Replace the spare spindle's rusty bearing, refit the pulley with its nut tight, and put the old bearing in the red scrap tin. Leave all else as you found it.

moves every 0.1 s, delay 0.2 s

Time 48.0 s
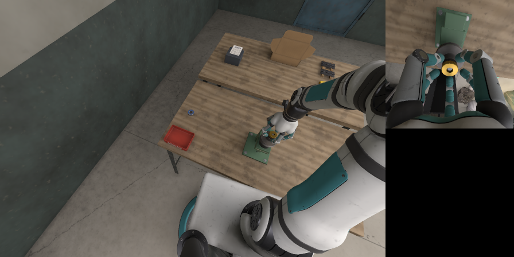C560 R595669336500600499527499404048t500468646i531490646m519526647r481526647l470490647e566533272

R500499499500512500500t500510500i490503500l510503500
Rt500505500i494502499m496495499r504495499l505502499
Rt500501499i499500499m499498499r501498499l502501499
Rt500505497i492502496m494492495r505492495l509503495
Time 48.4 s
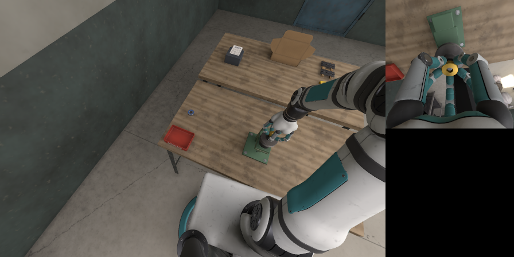C560 R594669336500600500497500400032t500476647i524492647m514520648r486520648l477493648e566533272

R501499498500497500500t500511494i485505492m490486491r510486491l516505491
R501499499500489500500t500516492i479507488m486481487r513481487l522507487
R500499499500478500500i480507489m487482488r513482488
R500498499500464500500
R500498498500453500500t500514493m488481488
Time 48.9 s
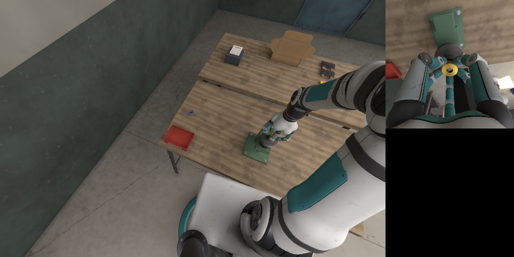C560 R595670336500600500504500400029t500477646i522493646m513519646r487518646l478492646e566533272

R500498499501448500500l520508488
R500498499501447500500
R501498499500448500500
R500498499500448500500
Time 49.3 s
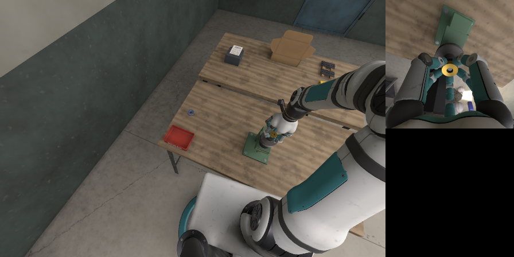C560 R594670336500600500570500428029t500477646i522493646m513519646r487518646l479493646e566533272

R500498499500448500500
R500498499500448500500
R500498499500447500500
R500498499500447500500
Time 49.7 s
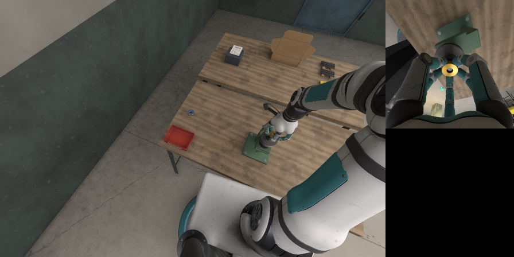C560 R594670336500600500599500488029t500477646i522493646m513519646r487518646l478493646e566533272

R500498499500448500500m489481488l520509488
R500498499500448500500
R500498498500448500500
R500498498500447500500
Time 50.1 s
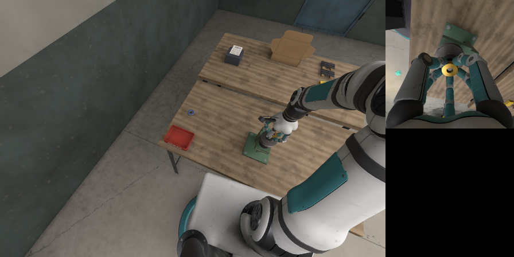C560 R594670336500600500579500561029t500477646i522493646m513519646r487518646l478493646e566533272

R500498499500447500500
R500498499500448500500
R500498498500448500500
R500498498500448500500
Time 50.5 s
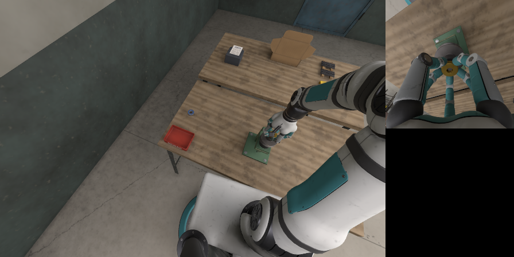C560 R595669336500600500513500599029t500477646i522493646m513519646r487518646l478493646e566533271

R500498498500448500500
R500498498500447500500
R500497498500447500500
R500497498500448500500
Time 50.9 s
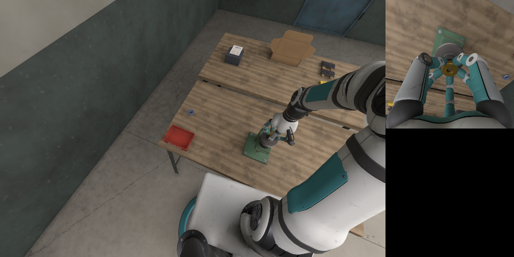C560 R595669336500600500433500574029t500477646i522493646m513519646r487518646l478493646e566533271

R500496498500448500500
R500496499500448500500
R500497499500448500500
R500497499500447500500
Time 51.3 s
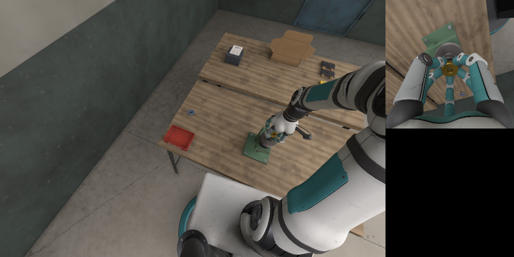C560 R594669336500600500401500515029t500477646i522492646m513518646r487518646l478493646e566533271

R501497499500449500500
R501498498500459500500
R500498498500472500500r511481488
R500498499501485500500
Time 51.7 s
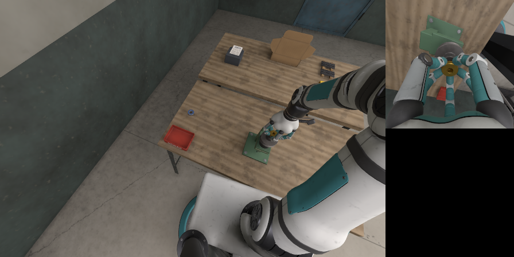C560 R594668336500600500418500442029t500477646i522492646m513518646r487518646l478493646e565533271

hold
Rt500510495i487506493m492486492r508486492l515506492
R501499498500500500500i487506494r508487493l514506493
hold
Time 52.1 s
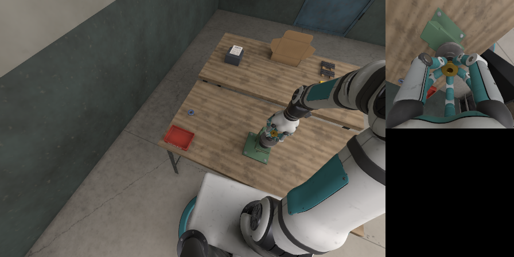C560 R594668336500600500437500422029t500477646i522492646m513518646r487518646l478493646e565533270

hold
R500494499
R500487499
R497483499i486506493r507486493
R491483500
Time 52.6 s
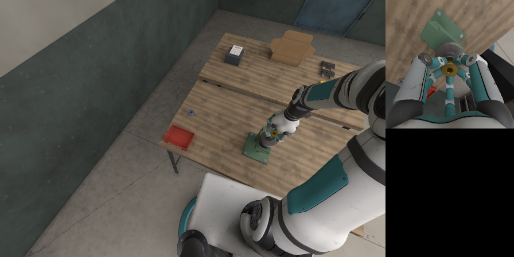C560 R595667336500600500437500422030t500477646i523493646m513518646r487518646l478493646e565532270

R479492501t500512494i484506491m491484491r509485491l517507491
R468503503t500513493i482507490m490483490r510483490l519507490
R461516504t500515492i481507489m488481488r512481488l521508488
R458526505
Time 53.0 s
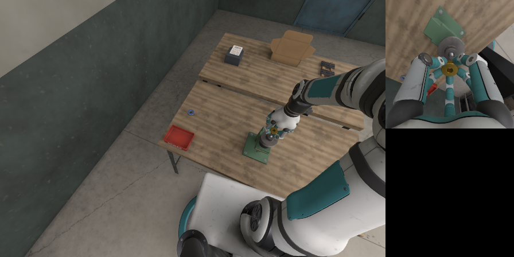C560 R590661337500600500437500422029t500477646i523493646m513518646r487518647l478493646e562531266

R460533504
R463537503
R467541503
R471543503
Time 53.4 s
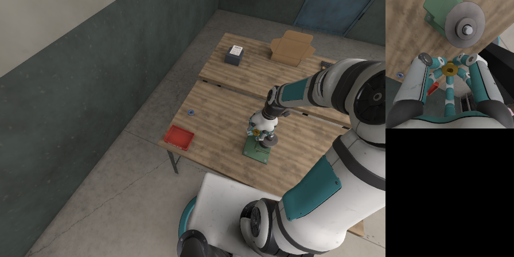C560 R573672339500600500437500422029t500477646i522493646m513518646r487518646l478493646e559533273

R476545502
R480548501
R484550501
R487550501
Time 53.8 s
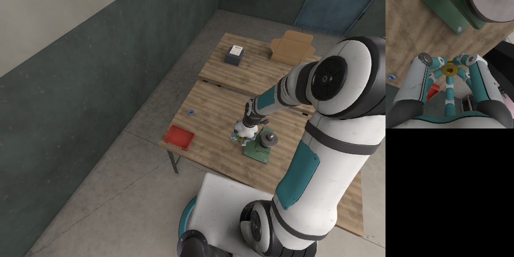C560 R560691341500600500437500422029t500477646i522493646m513518646r487518646l478493646e556540289

R492549500
R495547499
R498539499
R500528499
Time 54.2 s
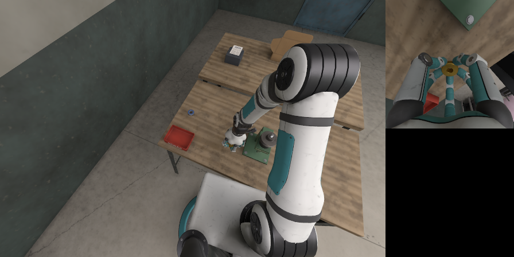C560 R554713341500600500437500422029t500477646i522493646m513518646r487518646l478493646e554554306

R501517498
R501510499t500512494i484506492m490485491r509485491l516507491
Rt500505498i494503497m496494497r504494497l506503497
Rt500499500i501500500m501500500r500501500l499500500
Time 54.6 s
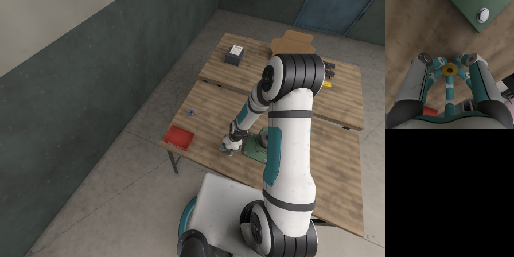C560 R553727341500600500437500422029t500477646i522493646m513518646r487518646l478493646e553566316

hold
Rt500499500m501500500r499500500
Ri501500500m500501500r499500500l499500500
Rt500498500i502499500m501502500r498502500l498499500
Rt500493499i506498499m504506499r495506499l493498499
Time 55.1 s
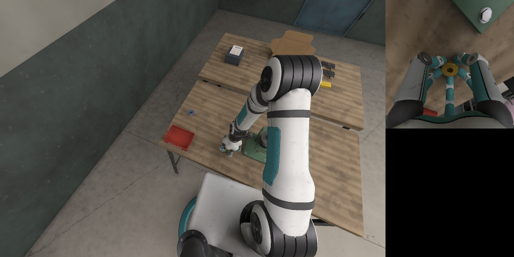C560 R553727341500600500437500422033t500475646i524492647m515520647r486520647l477493647e553566316

Rt500491500i507498500m505507500r495507500l492497500
Rt500494500i505498500m504505500r496505500l494498500
hold
hold
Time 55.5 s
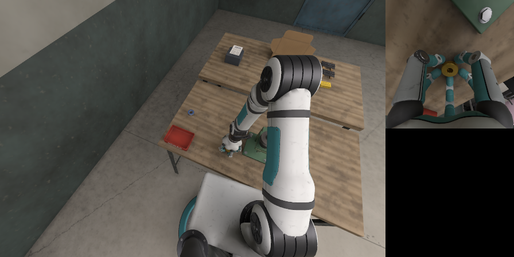C560 R553728341500600500437500422047t500468646i530490646m518525647r482525646l470490646e553566316

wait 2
R500495499
R500488499
R501478498500501500500
R501468498500503500500
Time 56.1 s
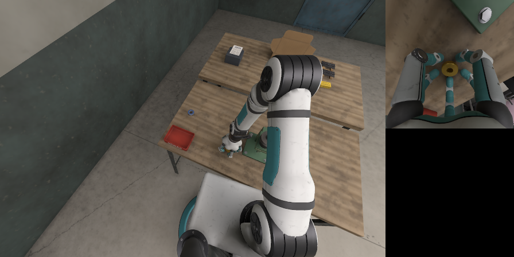C560 R553727341500600500437500422050t500467646i531490646m519527647r480527647l469490646e553566316

R502458499500505500500
R502450499500507500500
R503447499500508500500
R505447499499508500500
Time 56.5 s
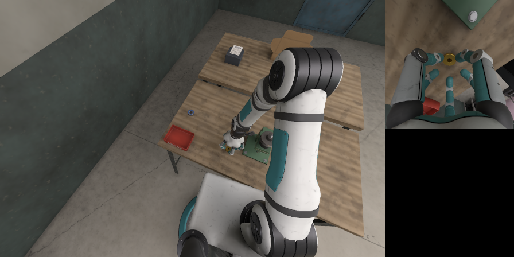C560 R553714341500600500434500425050t500467646i531489646m519527647r480527647l469490646e553555307

R507447498499509500500
R509447498500509500500
R512448497500509500500
R515449497499510500500
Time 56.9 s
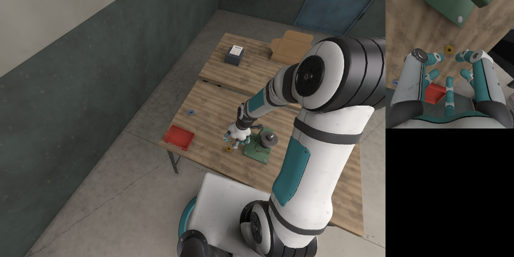C560 R555691341500600500425500434050t500467646i531489646m519527647r480527647l469490646e554541289

R520451497499510500500
R525454497500510500500
R532461496500509500500
R539471494500509500500
